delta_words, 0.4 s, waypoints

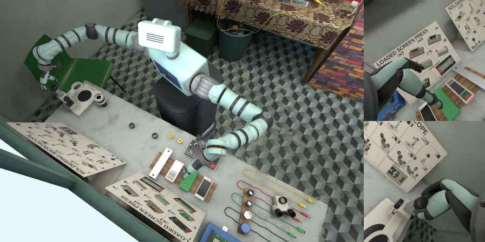R -786 919 720, 5 100 5, -57 7 -82, 40, tips 13 13 104, 18 66 105, 3 66 105. L -21 930 244, -25 95 19, 65 2 76, 81, tips 13 10 103, 18 -89 104, 3 -90 105. Base. Camera 1159, -5 89 46, 100 5 0

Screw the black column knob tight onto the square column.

R left 2 up 1 tipnear 3 ccw 41 tipright 2 close 1t500500500i500499500m500500500 L right 0 B500500500
